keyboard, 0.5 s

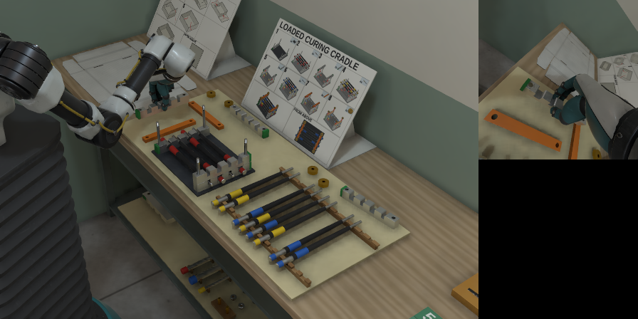R -241 1070 1741, 0 100 0, -58 0 81, 15, tips 15 32 124, 23 61 125, 6 61 125, -10 42 57, -22 41 52. Base. Camera 1138, 0 59 81, 100 0 0

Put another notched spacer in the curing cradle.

> d34 r66 s66 i1 j1 x15 little -1 2 -2
